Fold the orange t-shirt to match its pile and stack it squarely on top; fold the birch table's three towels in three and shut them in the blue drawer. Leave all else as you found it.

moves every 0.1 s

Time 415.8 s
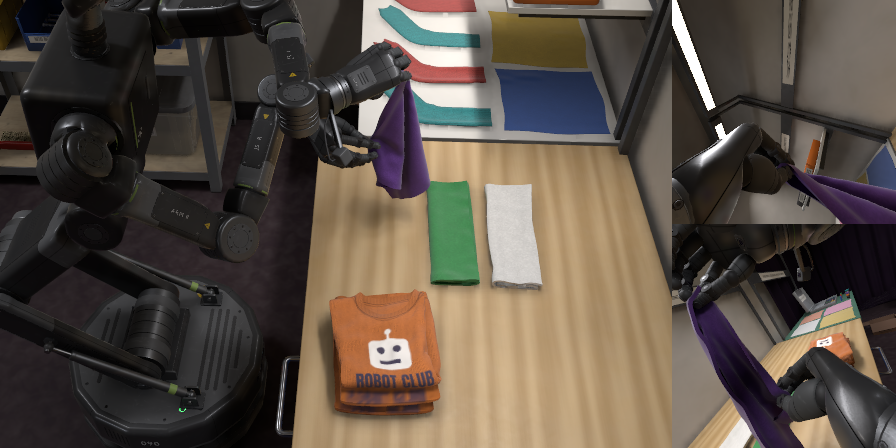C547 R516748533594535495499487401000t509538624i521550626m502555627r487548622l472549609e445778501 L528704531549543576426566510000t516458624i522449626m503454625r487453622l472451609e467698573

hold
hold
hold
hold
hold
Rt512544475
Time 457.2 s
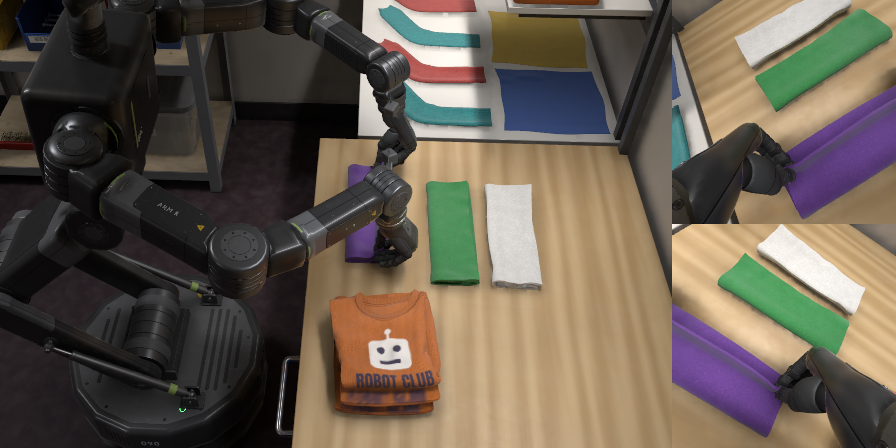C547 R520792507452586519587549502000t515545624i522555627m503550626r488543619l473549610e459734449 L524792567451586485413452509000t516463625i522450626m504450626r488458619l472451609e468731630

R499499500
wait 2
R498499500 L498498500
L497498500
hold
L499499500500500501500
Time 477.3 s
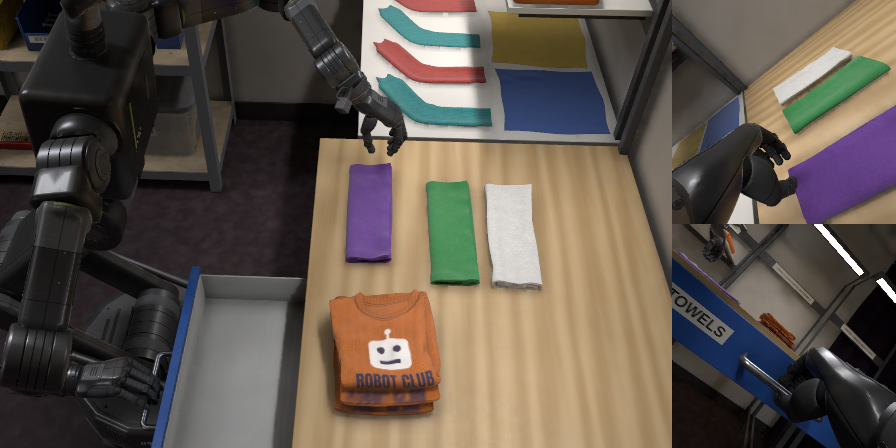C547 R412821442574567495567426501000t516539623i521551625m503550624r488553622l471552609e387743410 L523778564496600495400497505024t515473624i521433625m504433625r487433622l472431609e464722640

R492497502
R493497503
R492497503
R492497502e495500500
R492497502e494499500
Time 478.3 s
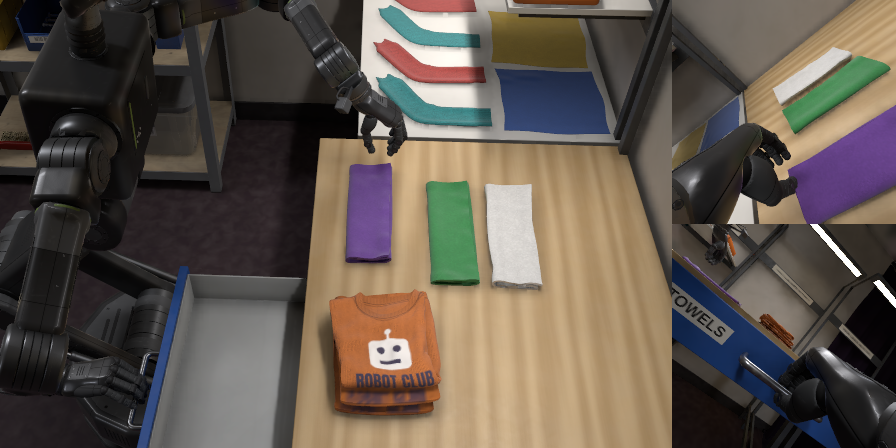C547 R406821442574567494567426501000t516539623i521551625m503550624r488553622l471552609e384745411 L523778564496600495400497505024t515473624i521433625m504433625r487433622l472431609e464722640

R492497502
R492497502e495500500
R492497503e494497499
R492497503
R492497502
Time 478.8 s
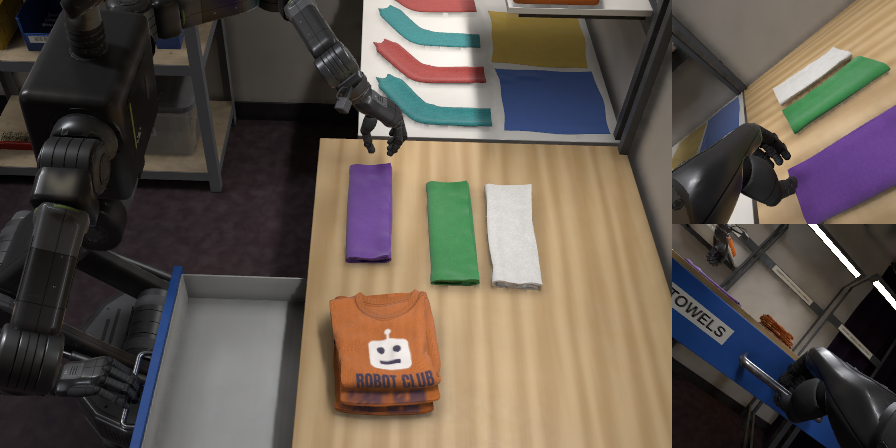C547 R402821442574567494567426501000t516539623i521551625m503550624r488553622l471552609e382745411 L523778564497600495400497505024t515473624i521433625m504433625r487433622l472431609e464722640

R493497502
R493496503
R493496503
R492497502
R492497503
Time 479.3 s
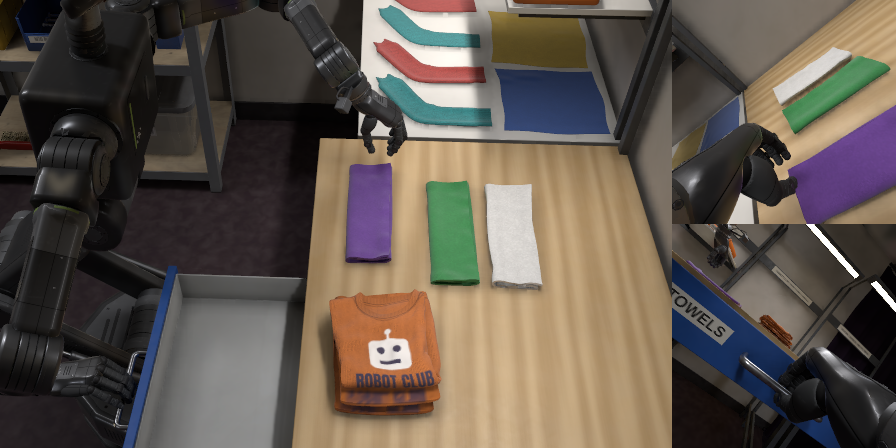C547 R400821442574567494567426500000t516539623i521551625m503550624r488553622l471552609e381747411 L523778564497600495400497505024t515473624i521433625m504433625r487433622l472431609e464722640

R492496503e494499500
R492496503
R492497503
R492497503
R492496503
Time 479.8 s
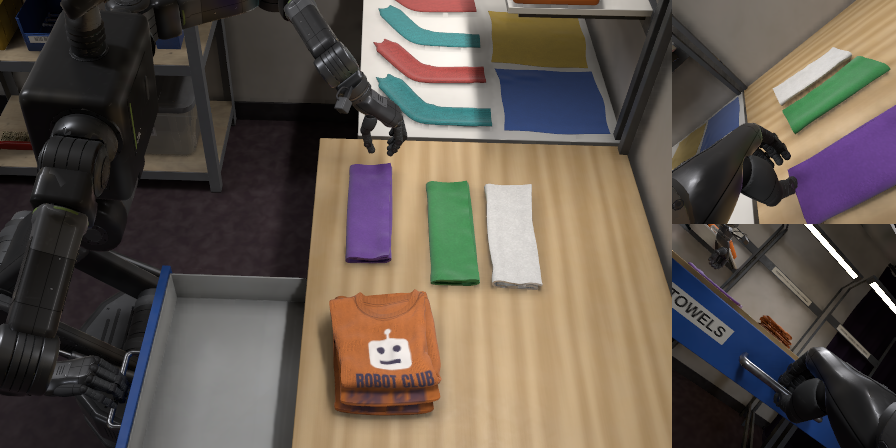C547 R396821443574567494567426500000t516539623i521551625m503550624r488553622l471552609e379747412 L523778564497600495400497505024t515473624i521433625m504433625r487433622l472431609e465722640

R492496503
R492497502e494498500
R492497502e493497500
R492496503e494498500
R493497503e495500501
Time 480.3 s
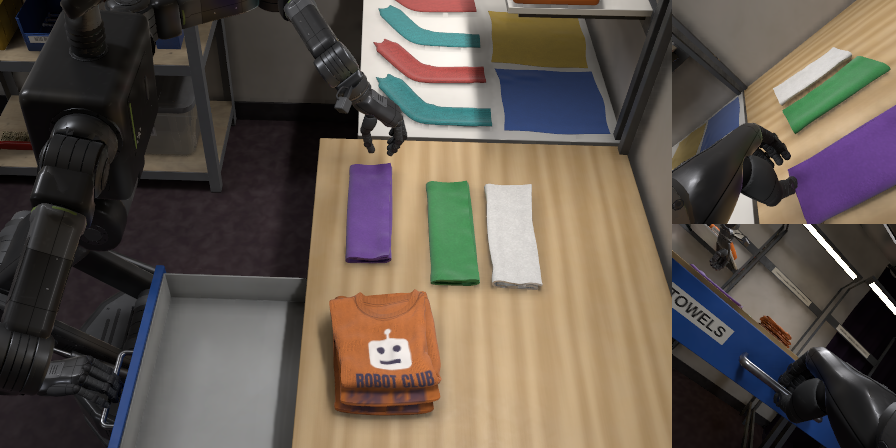C547 R393821443574567494567426501000t516539623i521551625m503550624r488553622l471552609e377747412 L523778564497600495400497505024t515473624i521433625m504433625r487433622l472431609e464722640

R493497503e494499501
R492497503e493499501
R492497503i498477488l503497499e494498500
R492497503e495498500
R493497503e495497500
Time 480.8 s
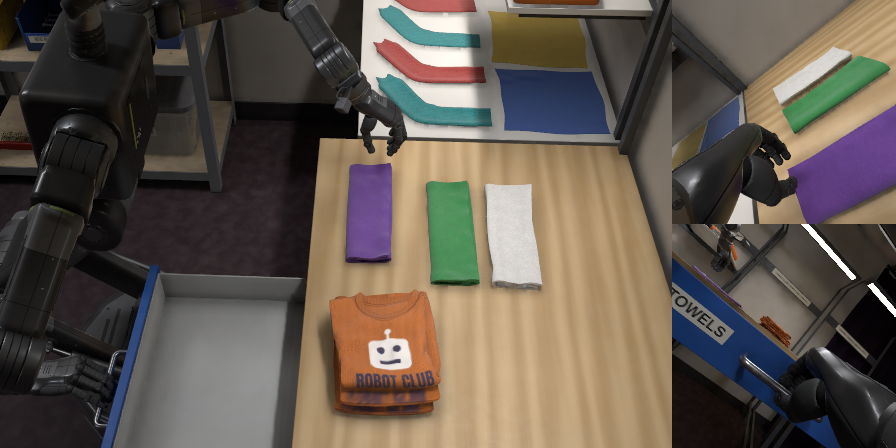C547 R390821443574567494567426501000t516539623i521551625m503550624r488553622l472552609e374747413 L523778564497600495400497505024t515473624i521433625m504433625r487433622l472431609e465723640

R493497503
hold
hold
hold
R500499501500500500500
hold
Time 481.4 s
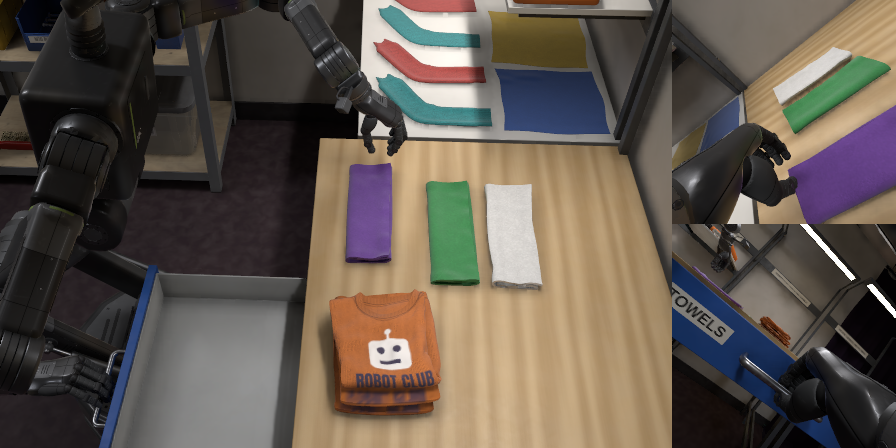C547 R390821443574567494567426501000t516539623i521551625m503550624r488553622l472552609e373747413 L523778564497600495400497505024t515473624i521433625m504433625r487433622l472431609e464722640

hold
hold
hold
R500499501500500500500
hold
hold
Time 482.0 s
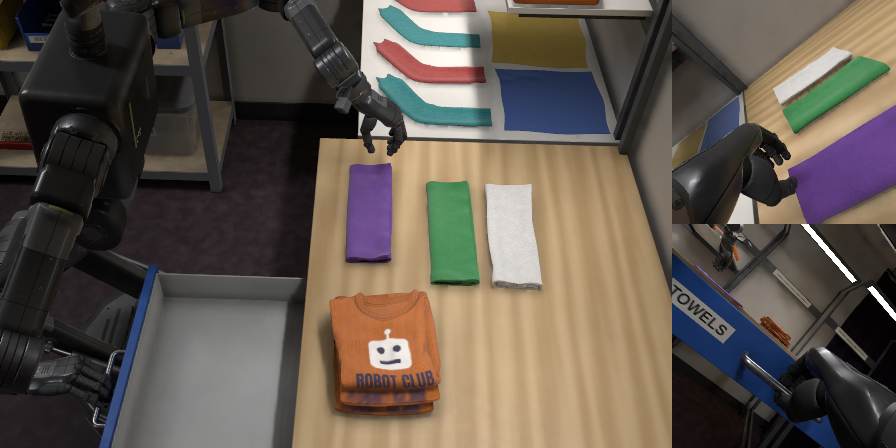C547 R390821443574567493567426502000t516540623i520551625m503550623r488553622l472552609e373748413 L523778564497600495400497505024t515473624i521433625m504433625r487433622l472431609e465722640

hold
R500499501500500500500
Rm501493496l502497499
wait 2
Rt503528486i499483492m501496498r500496498l502498499
Rt501508497i500495498m500499499r500499500l501499500
Rt500499500i500501500m500501500r500501500l500501500
Rt500499500i500501500m500502500r500502500l500501500
Rt500499500i500502500m500502500r500502500l500502500
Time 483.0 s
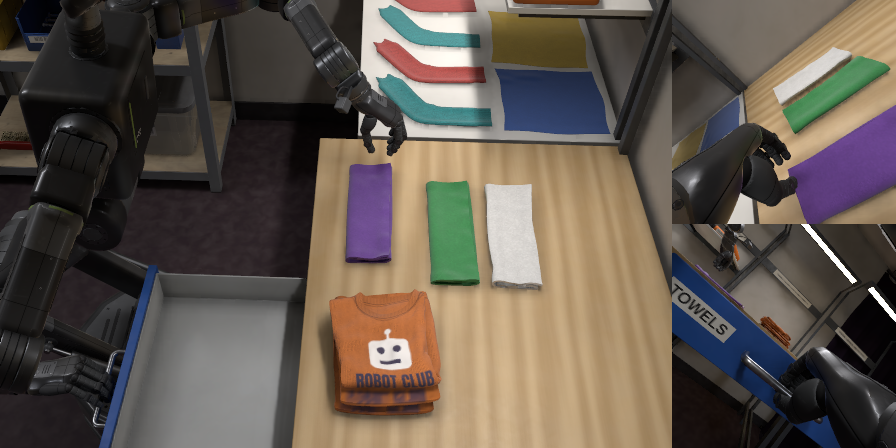C547 R390821443574567492567426503000t516538623i521552625m503551624r488553622l471553610e373748413 L523778564497600495400497505024t515473624i521433625m504433625r487433622l472431609e465722640

Rt500499500i500502500m500502500r500503500l500502500
Rt500494500i500508500m499508500r500508500l501508500
Rt500486501i500514500m500516501r500509499l501514500
Rt500483501i500517500m500517501r500513500l501517500
Rt499489501m501513501r500511500l500510500
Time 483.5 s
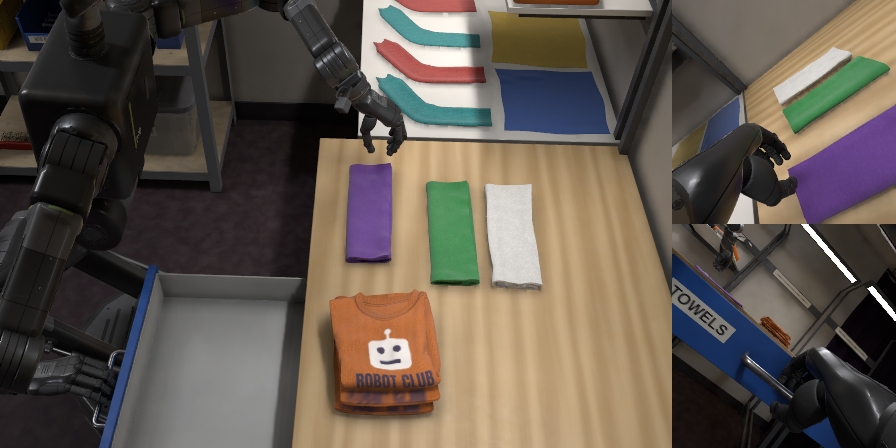C547 R390821443574567493567426502031t516523624i521569625m503569625r488567621l472570610e373748413 L523778564497600495400497505024t515473624i521433625m504433625r487433622l472431609e465722640

Rr500509500l500508499
hold
Rr500502500
hold
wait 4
R501499500502500501500
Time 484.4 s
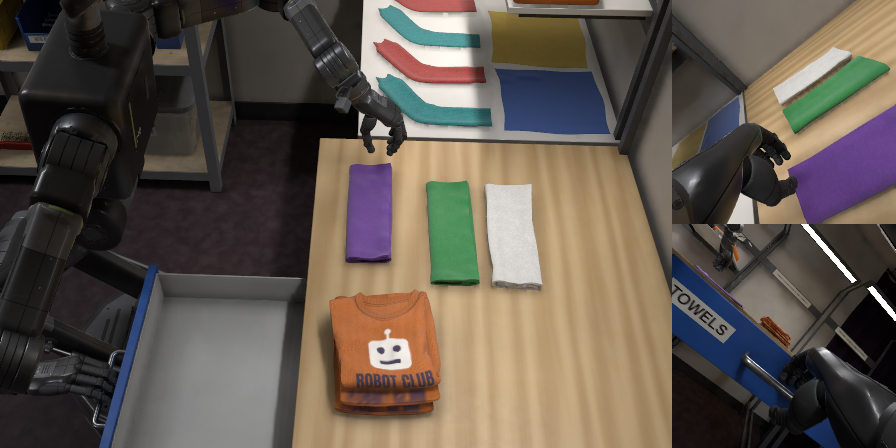C547 R390821443574567493567426502037t515520625i521572625m504573625r488573621l472576609e373748413 L523778564497600495400497505024t515473624i521433625m504433625r487433622l472431609e465722640

R501499500504500501500
hold
R501499501
Rm500501501
hold
R499498501 Lt500504500i500497500m500496500r500496500l500496500
R493492502501500502500 Lt500506500i500494500m500494500r500494500l500493500
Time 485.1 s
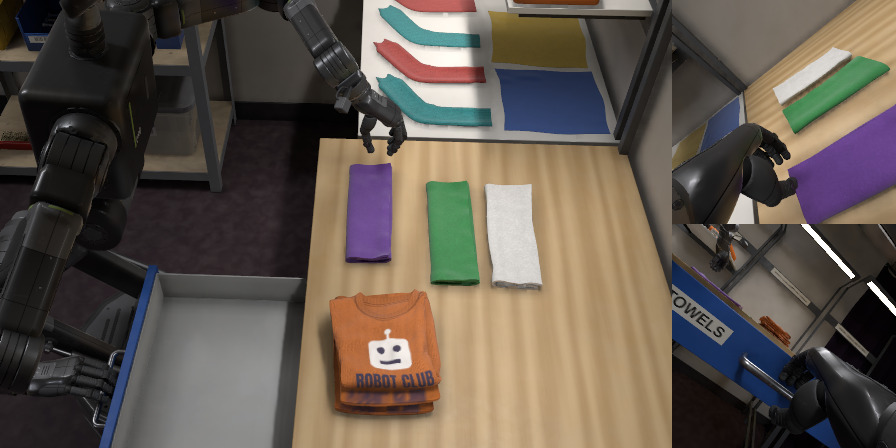C547 R389821443574568495568426499037t515520625i521572625m504573626r488573621l472576609e373747413 L523777564497600495400497505028t515475624i521432625m504431625r487431622l472429609e465722640

R488484503502500503500e496486496 L501500501
R487476504502500505500 L501500501r500497500l500497500
R492471504502500505500 L501500501
R500464506501500505500 L501500501501500500500
R506459508501500505500 L501501501
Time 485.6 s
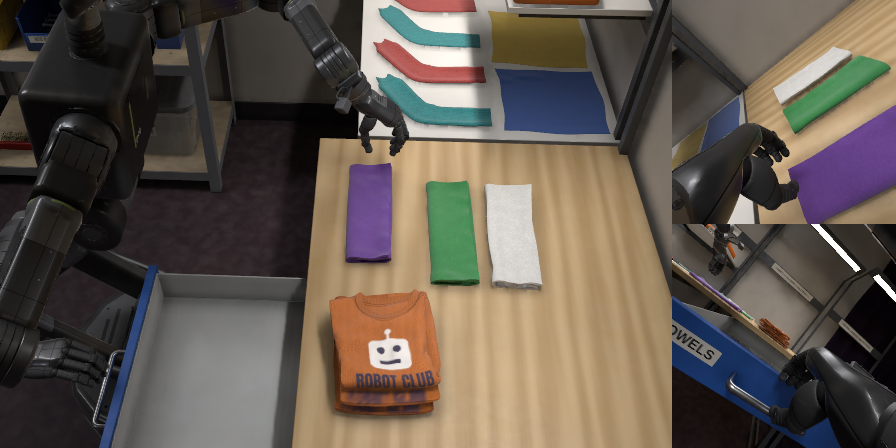C547 R385807445567574497574432497038t515520625i521572625m504573626r488573621l472576609e374737409 L523778564497600495400497505036t515479624i521427625m504427625r487427622l472425609e465722639

R512462510500500504500
R516469512500500503500
R520479514500500500500 L501500501
R525487515500500498500
R532492515500500496500
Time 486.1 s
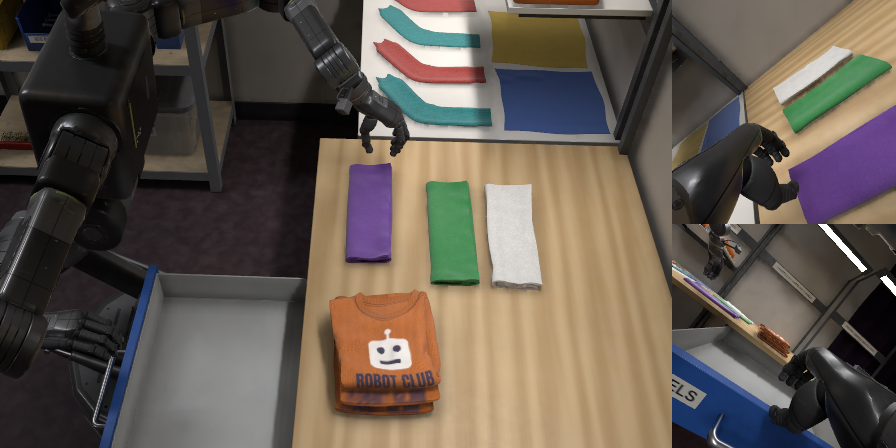C547 R395796451566575497575434497038t515520625i521572625m504573626r488573621l472576609e381726407 L523778564497600496400497505036t515479624i521427625m504427625r487427622l472425609e465722639

R537495516500499496500
R540496516500499495500
R541496516500500496500 L501501501
R539496515500500496500 L501501501500500501500
R538497515500500497500
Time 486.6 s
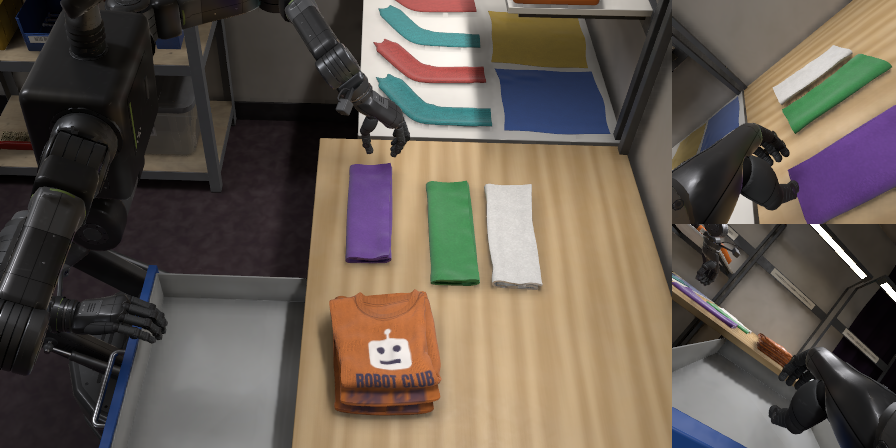C547 R415794458571570497570429497038t515520625i521572625m504573626r488573621l472576609e383725407 L523778564496600496400496505036t515479624i521427625m504427625r487427622l472425609e465723639

R538498514500500497500 L500500501
R537498512500500497500 L500500500
R537498512500500496500 L500501500
R537498513500500496500 L500501501500501501500
R538498514500500497500 L501501501
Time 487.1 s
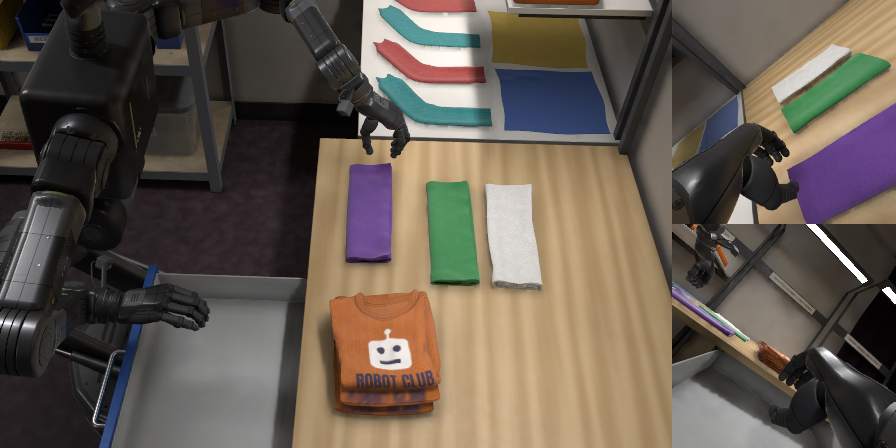C547 R432793464574567497567426497038t515520625i521572625m504573626r488573621l472576609e383729407 L523779564495600496400496505036t515479624i521427625m504427625r487427622l472425609e465723639

R537498514500499497500
R536498515500499499500 L500501501
R535497515 L500501501
R535495517500499502500 L500501501501501500500
R535494519500499503500 L500501500501501501500
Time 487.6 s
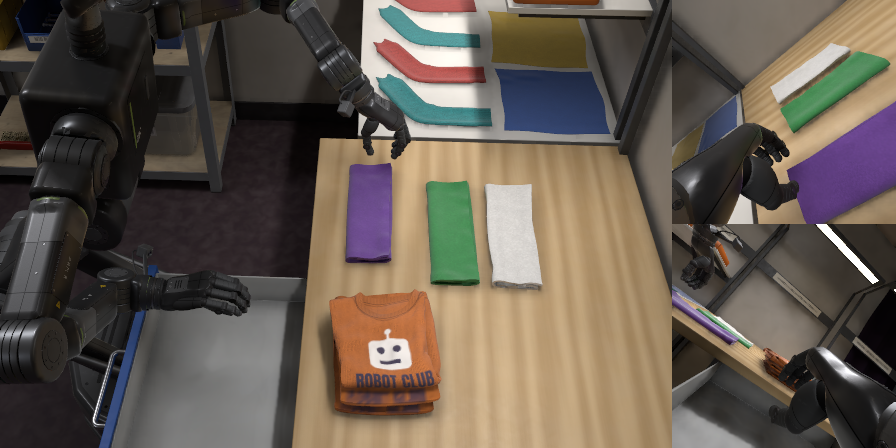C547 R453792472575567498566425498038t515520625i521572625m504573626r488573621l472576609e385737408 L524780564495600497400495506036t515479624i521427625m504427625r487427622l472425609e465723638

R534493519500499503500 L500501500
R534493520500498503500 L501501501
R534492521500498503500e515522507 L501501501
R534492522500499503500 L501501501500501501500
R533492521500499503500 L500501501
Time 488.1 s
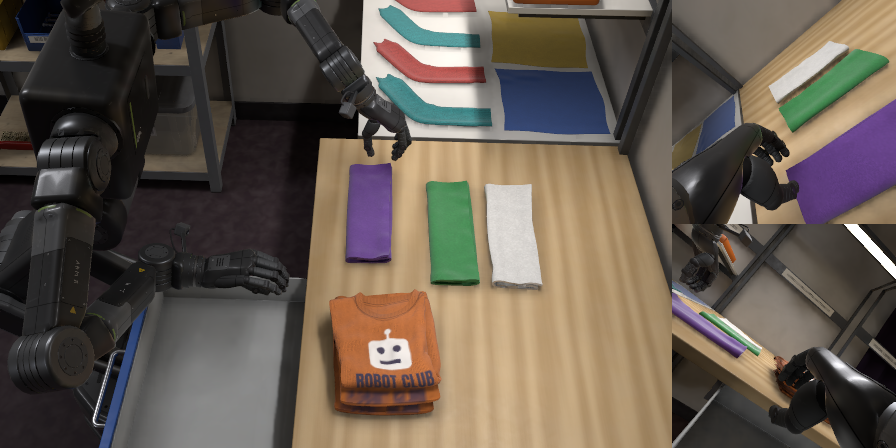C547 R470789482571571499571429499038t515520625i521572625m504573626r488573621l472576609e391748411 L524780564493600497400493507036t515479624i521427625m504427625r487427622l472425609e466723638

R533492521500498504500 L500501500
R532491520500498503500 L500501500
R533491520500499504500 L500501500501500500500
R533491520500500507500 L500502500501501501500
R533490520500499510500e538514517 L501502500
